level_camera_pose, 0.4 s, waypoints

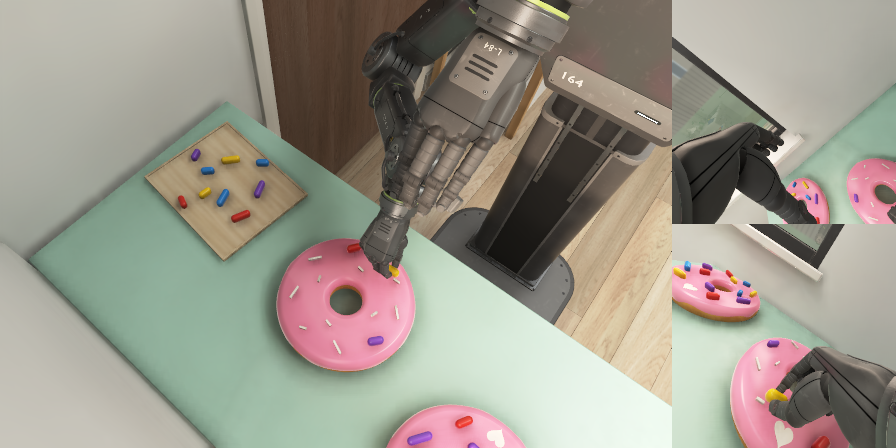R 100 795 359, 15 98 -12, -61 0 -79, 3, tips 13 27 104, 14 48 105, 6 38 53, -9 35 47, -18 35 43. L 90 359 272, 0 100 0, 63 0 77, 81, tips 13 10 103, 18 -89 104, 3 -90 105, -11 -90 102, -24 -88 86. Base. Camera 1683, 1 87 49, 100 -1 0
R525699340515598488439500421003t500500500i500500500m500500500r500500500l500500500 L523590318500600500563500577081t500500500i500500500m500500500r500500500l500500500 B500500500

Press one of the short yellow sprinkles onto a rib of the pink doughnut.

R526699339515598488439500421000t501511496i502490496m500499500
